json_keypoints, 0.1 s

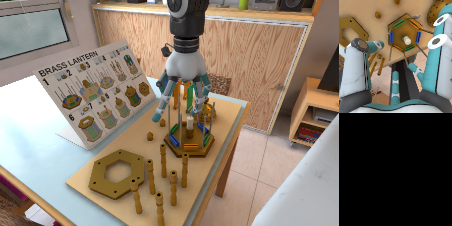R 472 6 199, 0 -1 -100, -89 -45 0, 77, tips 0 -53 146, 111 -36 131, 25 35 146, -25 35 147, -109 -35 133. Camera 146 329 488, 63 -52 -58, -64 -77 -1
{"arm": {"points": [472.2, 6.1, 319.2, 515.6, 27.5, 199.1, 429.0, -16.5, 199.2], "thumb": [0.0, -53.5, 146.5], "index": [111.2, -36.1, 130.8], "middle": [25.2, 35.0, 146.5], "ring": [-25.2, 35.0, 146.6], "little": [-108.6, -35.1, 133.1]}}

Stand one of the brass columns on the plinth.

{"arm": {"points": [469.4, 13.0, 318.3, 503.4, 31.7, 198.4, 435.8, -5.0, 198.2], "thumb": [0.0, -42.5, 146.4], "index": [112.5, -36.6, 129.5], "middle": [18.2, 26.0, 146.5], "ring": [-18.2, 26.0, 146.6], "little": [-112.5, -36.3, 128.7]}}
